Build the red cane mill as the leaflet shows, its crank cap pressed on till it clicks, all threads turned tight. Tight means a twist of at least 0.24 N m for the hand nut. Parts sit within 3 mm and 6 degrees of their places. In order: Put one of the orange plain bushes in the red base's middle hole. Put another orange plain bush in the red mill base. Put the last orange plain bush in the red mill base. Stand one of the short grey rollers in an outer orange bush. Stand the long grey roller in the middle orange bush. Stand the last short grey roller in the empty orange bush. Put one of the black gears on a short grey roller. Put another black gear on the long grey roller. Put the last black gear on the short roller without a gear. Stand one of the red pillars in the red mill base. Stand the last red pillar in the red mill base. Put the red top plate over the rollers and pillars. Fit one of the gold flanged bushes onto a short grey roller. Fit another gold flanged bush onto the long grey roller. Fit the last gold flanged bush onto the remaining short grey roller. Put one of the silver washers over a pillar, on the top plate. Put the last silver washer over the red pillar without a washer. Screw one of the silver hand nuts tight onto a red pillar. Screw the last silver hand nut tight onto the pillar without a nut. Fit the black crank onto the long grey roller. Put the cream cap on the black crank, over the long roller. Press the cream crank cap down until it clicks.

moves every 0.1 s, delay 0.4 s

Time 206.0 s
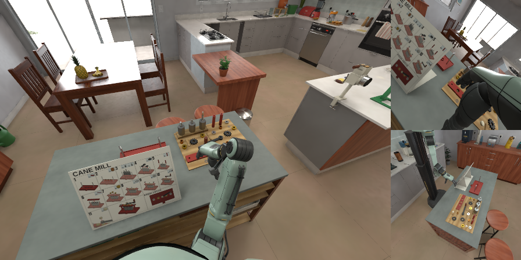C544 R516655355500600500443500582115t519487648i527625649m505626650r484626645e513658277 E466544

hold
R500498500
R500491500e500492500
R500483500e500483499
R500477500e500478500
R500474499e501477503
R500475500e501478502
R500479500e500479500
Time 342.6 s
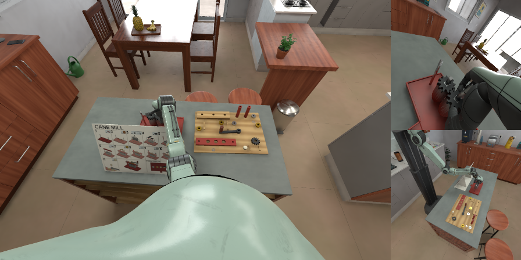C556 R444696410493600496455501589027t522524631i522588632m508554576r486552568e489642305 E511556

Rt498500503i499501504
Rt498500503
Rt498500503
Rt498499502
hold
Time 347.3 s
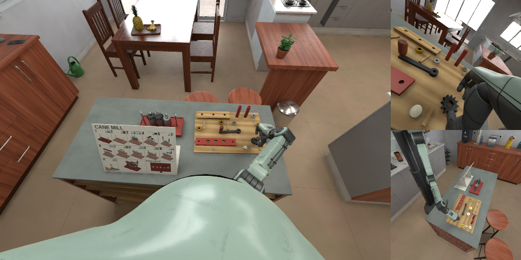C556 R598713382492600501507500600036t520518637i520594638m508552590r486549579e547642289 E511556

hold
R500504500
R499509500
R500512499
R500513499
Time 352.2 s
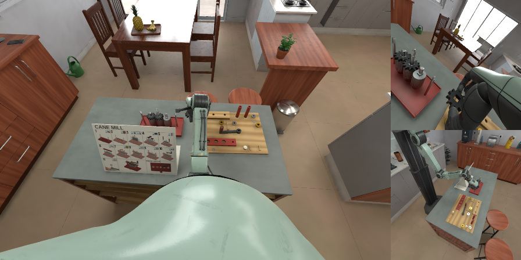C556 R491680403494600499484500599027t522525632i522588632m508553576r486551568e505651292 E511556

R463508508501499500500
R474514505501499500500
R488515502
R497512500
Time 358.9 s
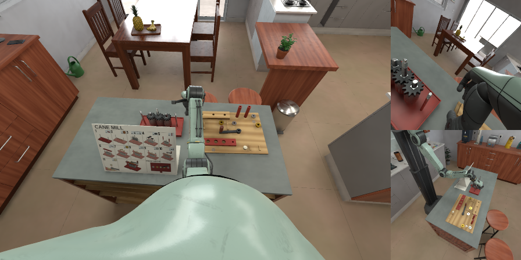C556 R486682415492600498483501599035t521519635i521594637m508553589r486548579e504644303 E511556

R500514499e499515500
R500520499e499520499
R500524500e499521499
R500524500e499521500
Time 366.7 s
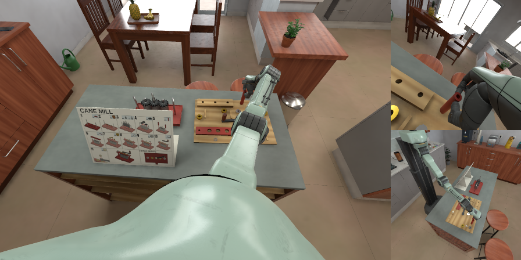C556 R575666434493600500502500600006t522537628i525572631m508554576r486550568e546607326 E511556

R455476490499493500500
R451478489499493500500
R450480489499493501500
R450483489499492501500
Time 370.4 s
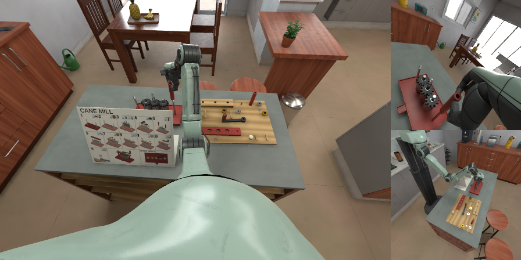C556 R471634409489599497454498589006t523538629i524572631m508554576r486551568e501631318 E511556

R500499500
hold
R500500500
R500504500
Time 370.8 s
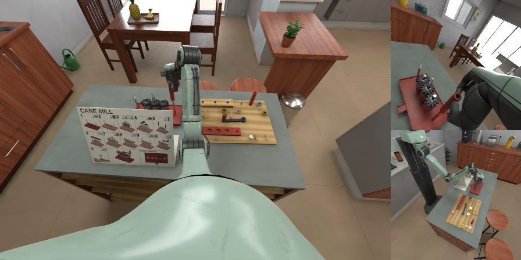C556 R471635409489599497454497589006t523538629i524572631m508554576r486551568e501631318 E511556

R500509499
R500518499
R500526500
R501535499
R500542500
R500540500
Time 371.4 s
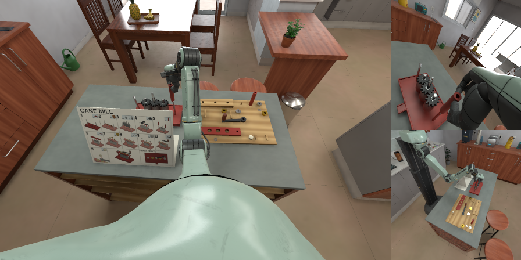C556 R471638409489599497454497589006t523538629i524572631m508554576r486551568e501633316 E511556

R500538499
R499532499
R499525499
R499516499
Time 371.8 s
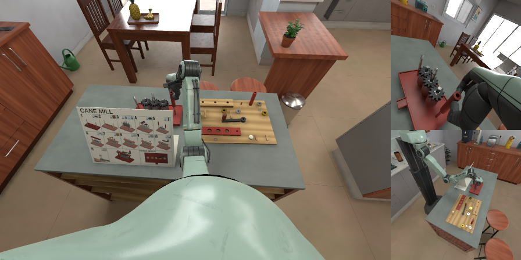C556 R471651409489599497454498589006t523538629i524571631m508554576r486551568e501637311 E511556

R499508499
hold
hold
hold
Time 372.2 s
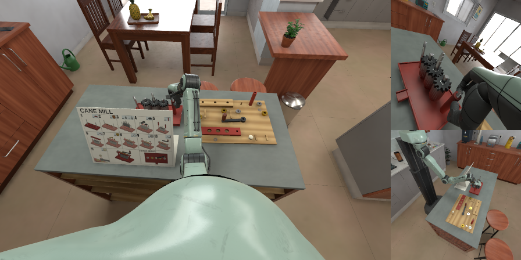C556 R471666409489599497454498589006t523538629i524572631m508554576r486551568e501642307 E511556

R499499499t501512495i502488494
Rt500501500i500499500
R499499499t500499500i500501500
hold
Rt501499499i500500499
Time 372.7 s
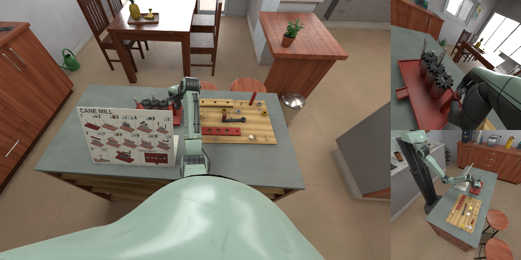C556 R471668409489599497454497589006t523538629i524572631m508554576r486551568e502642306 E511556

Rt501499500i500501500
Rt501494501i500505499m500500501r500500501
Rt500493500i499508499m500499506r500498505
Rt499496499i499506499m500500507r500499506
Rt499501499i499502500m500500507r500499507
Rt499503500m500500507r500499506
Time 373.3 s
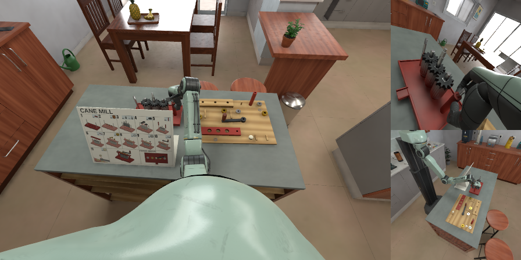C556 R471668409489599497454497589009t523536629i524574631m508554576r486551568e502642306 E511556

Rm500499506r500499505
hold
hold
R500494500t500497500i500502500m500500501
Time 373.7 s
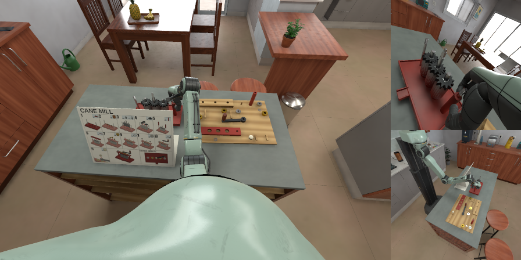C556 R471668409489599497454497589017t523531628i523581630m508553584r486550575e502642306 E511556

R500487500
R502479501i500502500
R505473501
R517476503500503500500
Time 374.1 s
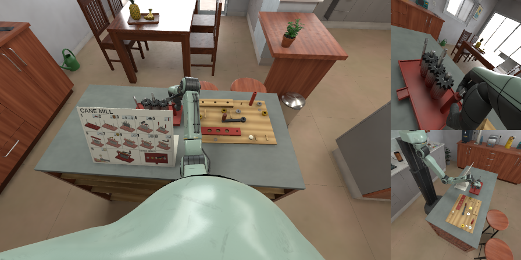C556 R471668409489599497454497589015t522532629i523581630m508552589r486549579e502642306 E511556

R531483506499506500500
R543488508499508500500
R549491510500510499500
R551495510500512499500
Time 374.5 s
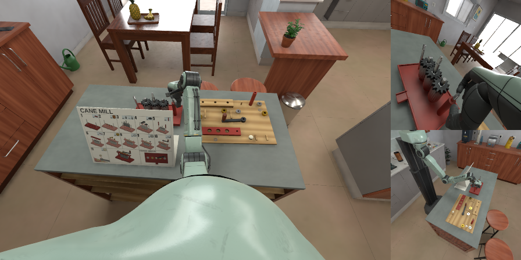C556 R473658410489599498454497589019t522530629i523583630m508552590r486549579e503640309 E511556

R551497509500512499500
R551498509500511499500
R551499510500511499500
R551500510500512499500
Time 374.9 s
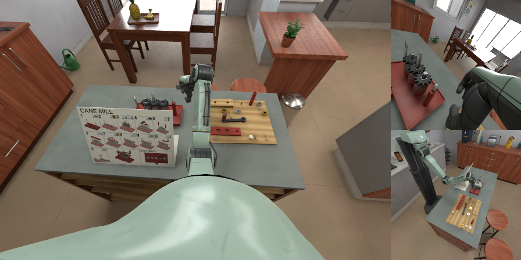C556 R492653414490599499467498594019t522530629i523583630m508552590r486549579e510637312 E511556

R551500510500512499500
R551501510500512499500
R551501509500512499500
R551501509500511498500
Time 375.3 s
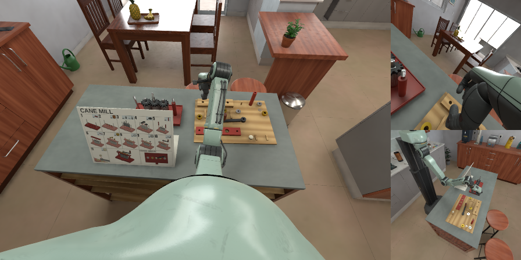C556 R515652418490599500485499599019t522530629i523583630m508552590r486549579e519635314 E511556

R551503510500511498500
R551503510500512499500
R551503510500512499500
R550504510500512499500
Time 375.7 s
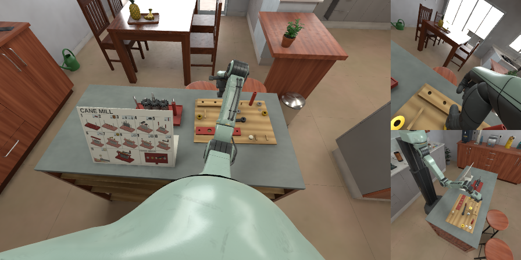C556 R538653423491600501503499600019t522530629i523583630m508552590r486549579e527630317 E511556

R551505510500512499500
R550506510500511499500
R549507509500511498500
R543508508501508498500
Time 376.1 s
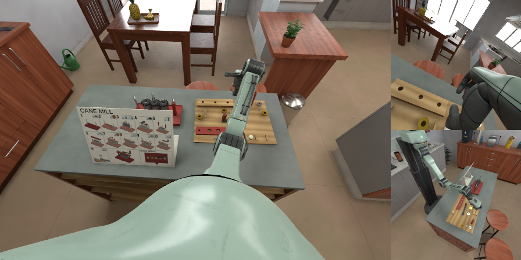C556 R561654428492600501521500598019t522530629i523583630m508552590r486549579e536622321 E511556

R534509507501504499500
R520509505
R508509503
R501507501
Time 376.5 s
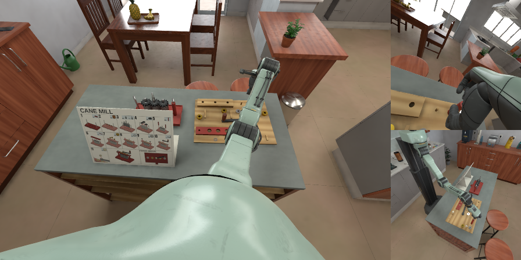C556 R583658432493600502537501593019t522530629i523583630m508552590r486549579e545610325 E511556

hold
hold
R500500500
hold
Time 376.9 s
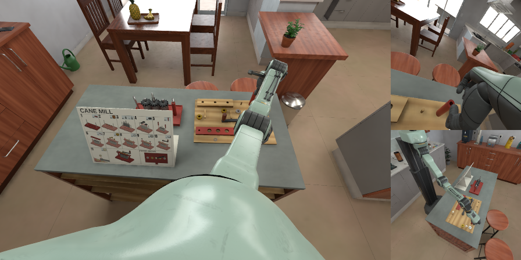C556 R591662434493600502539501592019t522530629i523583630m508552590r486549579e548605327 E511556

hold
R499505500
R499510499
R499514498
R500516499500501500500
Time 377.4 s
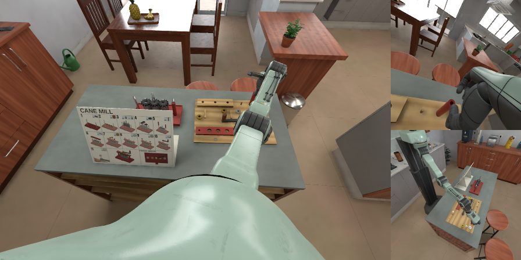C556 R591662434494600503539500592019t522530629i523583630m508552590r486549579e548605327 E511556

R500515499
R499510500
R500505500
R500501500
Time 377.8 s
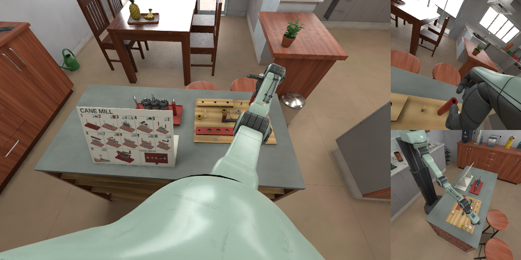C556 R591667434494600502539500592019t522530629i523583630m508552590r486549579e548606326 E511556

hold
hold
Rt500503500i500497500
Rt500505500i500495500
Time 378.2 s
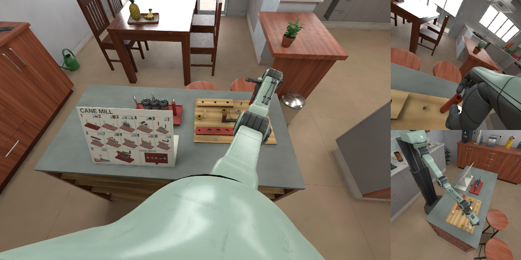C556 R591670434494600503539500592019t522530629i523583630m508552590r486549579e548606327 E511556

hold
Ri501495500
Ri501495500
Rt500502500i501495500
Rt500503500i500495500
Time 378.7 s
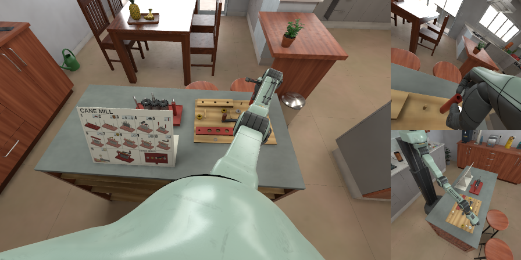C556 R591670434494600503539500592013t522534629i523579630m508552590r486549579e548606327 E511556

Rt500499500i500495500
Rt500503498i500496498m500500499
Rt501513494i502489493m500500497r500500497
Rt503521490i504483489m500500496
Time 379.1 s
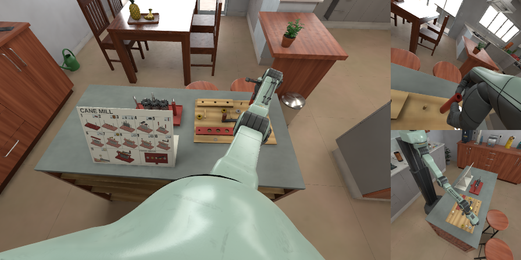C556 R591670434494600503539500592008t522536629i524573631m508552590r486549579e548606327 E511556

Rt503522489i504481488m500500496r500500496
Rt503523489i505479488m500500496r500500497
Ri504479488m500500496r500500497
Rm500500496r500501497
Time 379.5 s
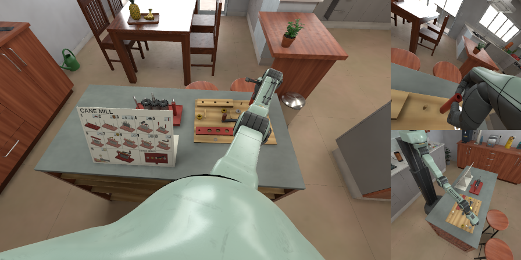C556 R591671434494600503539500592006t522537628i524571630m508552587r486549577e548606326 E511556

Rm500500496r500501497
hold
R499499500i503478486m500500497r500501497
R499493500e500493500
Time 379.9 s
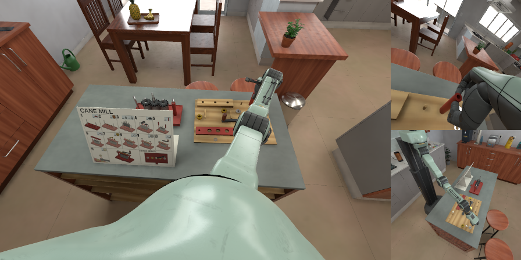C556 R591670434494600503539500592006t523538628i525572631m508552582r486549573e548606326 E511556

R500485500m500501498r500501497e500484500
R500477500e501479500
R500473499e500480500
R500474499e500481500
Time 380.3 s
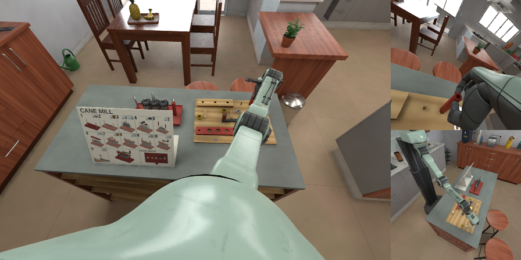C556 R591671434494600503539500592006t522538629i525572631m508553578r486550570e548606326 E511556

R500478499e500480500
R500479500e500478500
R500478500e500478501
R500478500e500479500
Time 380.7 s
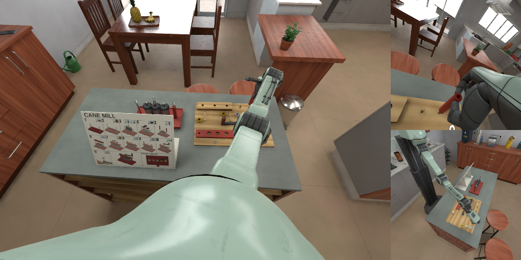C556 R591669434494600503539500592006t523538629i525572631m508553577r486551567e548606326 E511556

R500479500e500480500
R500479500e500480500
R500480500e500480500
R500484500e500480500
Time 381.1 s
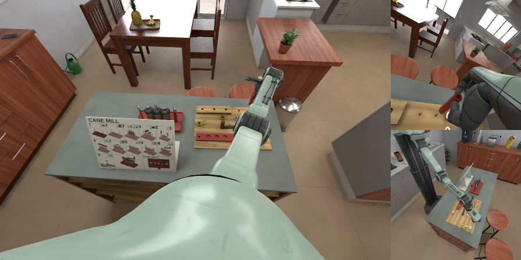C556 R591669434494600503539500592006t523538629i525572631m508553577r486551567e548607326 E511556

R500490499e500483501
hold
hold
hold
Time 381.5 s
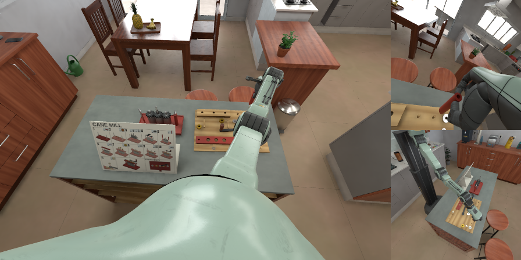C556 R591669434494600503539500592006t523538629i525572631m508553577r486551567e548606326 E511556

hold
hold
R495495499
R490493499
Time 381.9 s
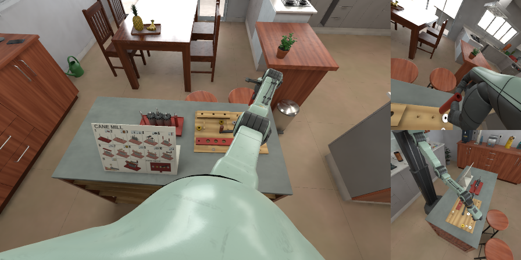C556 R591671434494600503539500592006t523538629i525572631m508553577r486551567e548606326 E511556

R480491498500499500500
R470489497
R459488495499498500500
R452487494500498500500
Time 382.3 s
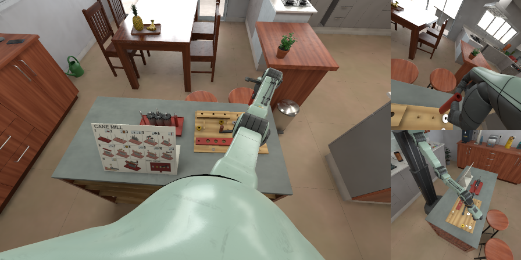C556 R590670434494600503539500592006t523538629i525572631m508553577r486551567e547607326 E511556

R449488495500498500500
R448489494499497501500
R449489495499497501500
R449491495499497500500
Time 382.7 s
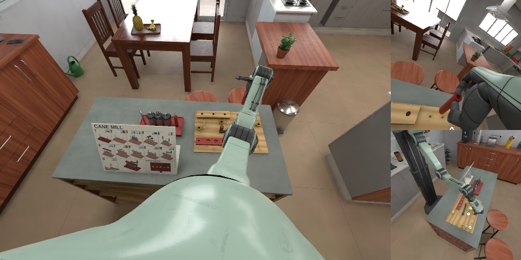C556 R572664431494600503537499593006t523538629i525572631m508553577r486551567e537621321 E511556

R449491494499497500500
R448490494500497501500
R448491495500497501500
R449491495
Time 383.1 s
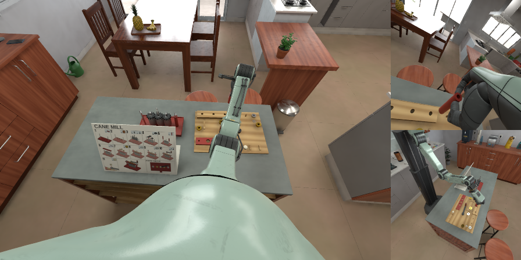C556 R550660428494600502534500594006t523538629i525572631m508553577r486551567e526629318 E511556

R448492494499498500500
R448492494499497500500
R449493494500497501500
R449493495500497501500
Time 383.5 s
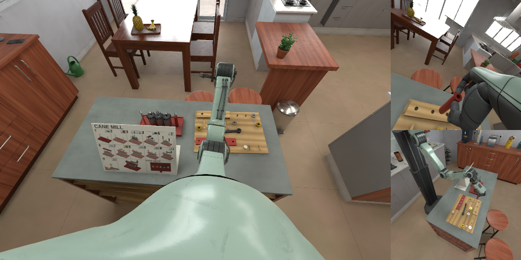C556 R527656426494600503530499595006t523538629i525572631m508553577r486551567e515634316 E511556

R449493494499497500500
R449493494500498500500
R449494495500498501500
R449494495499497501500
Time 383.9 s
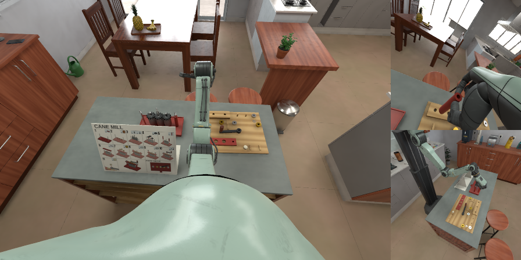C556 R504653423494600502526500597006t523538629i525572631m508553577r486551567e505635314 E511556

R449494494500497500500
R449496494500497500500
R449497494
R449496494500498501500
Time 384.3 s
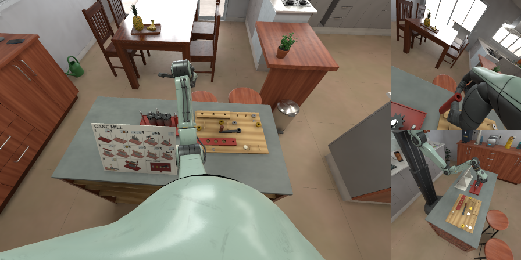C556 R484651420493600502523500597006t523538629i525572631m508553577r486551567e497635314 E511556

R449497494500497501500
R449498494500497500500
R449501494500497500500
R449503494500497500500
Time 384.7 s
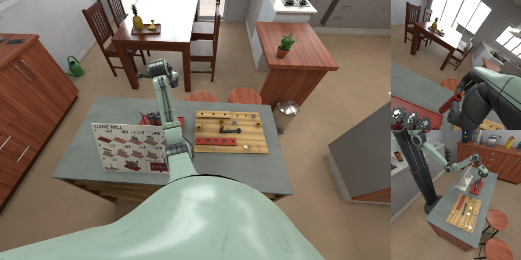C556 R458650417493600501519500598006t523538629i525572631m508553577r486551567e484633313 E511556

R450505494
R453509494500498501500
R462514495
R473517497
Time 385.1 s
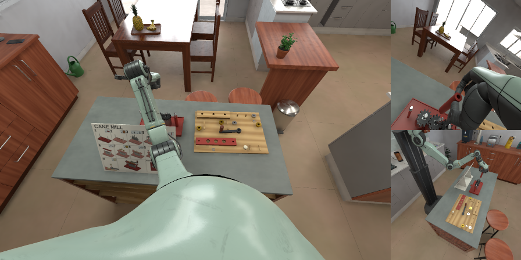C556 R435650414494600501515500599006t523538629i525572631m508553577r486551567e473629313 E511556

R487516498
R497512499
R501506500
R501502500
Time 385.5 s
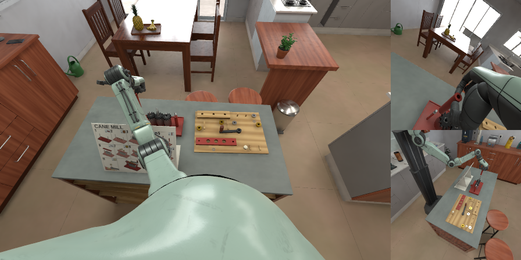C556 R418657411494600500513501599006t523538629i525572631m508553577r486551567e465626311 E511556

R501501500
hold
Rt504522489i504478485m500501499r500501500
hold
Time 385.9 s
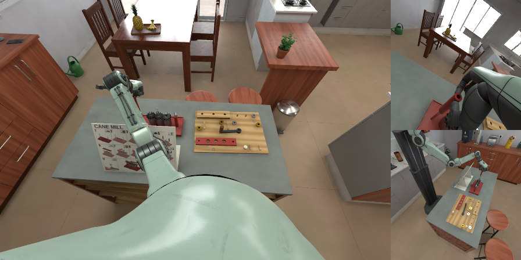C556 R416660411493600501513500599006t523538629i525572631m508553577r486551567e465627310 E511556

hold
hold
R502500499503500499500
R503501498505500498500
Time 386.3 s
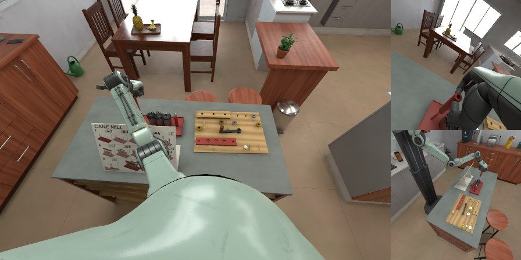C556 R417661411493600501513500599006t523537629i524572631m508554576r486552567e465627310 E511556

R502502498504500498500
R500502500
R500504500
R500503500
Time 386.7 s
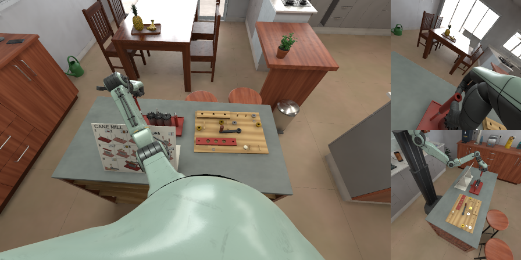C556 R418661411495600504513496599007t524537629i524572631m508554576r486552567e466629308 E511556

R500503500
R500502499t502522489
R501502499
R501501500
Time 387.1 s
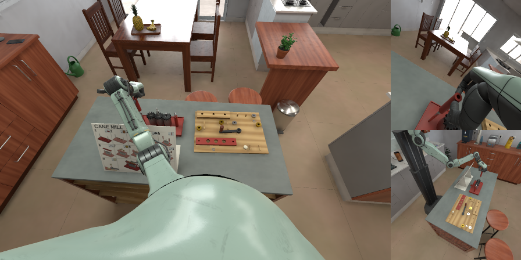C556 R418663411495600506513495599007t524537629i524572631m508554576r486552567e466630308 E511556

R500500500
hold
R500499500
hold
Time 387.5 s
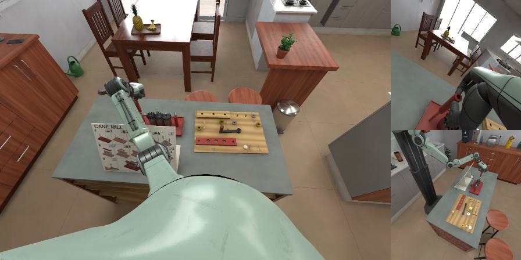C556 R418664411495600506513495599007t523537629i524572631m508554576r486552567e466631307 E511556

R500500500
R500504500
R500509499
R501518499
R501526500
R500532500
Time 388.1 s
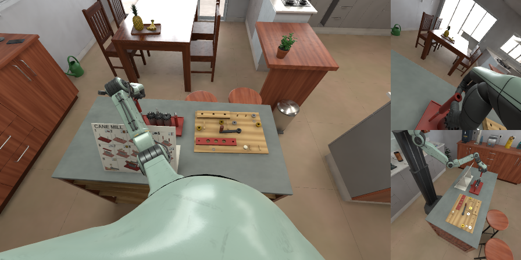C556 R417665411495600506513495599007t523537629i524572631m508554576r486552567e466631307 E511556

R500537499
R500539499
R500537500
R501531500
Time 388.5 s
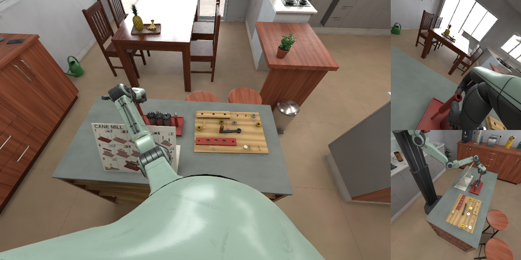C556 R418676411495600506513495599007t523537629i524572631m508554576r486552567e467632306 E511556

R501523500
R500514499
R500507499
hold
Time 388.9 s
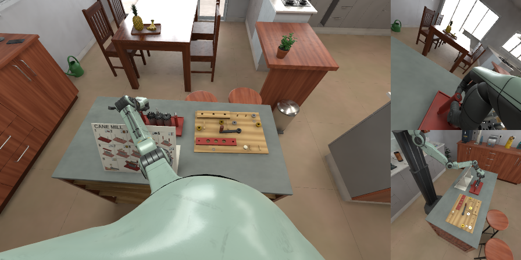C556 R418691411496600505513495599007t523537629i524572631m508554576r486552567e467633305 E511556

R501500500
Rt501521490
hold
Rt501516493i504483490
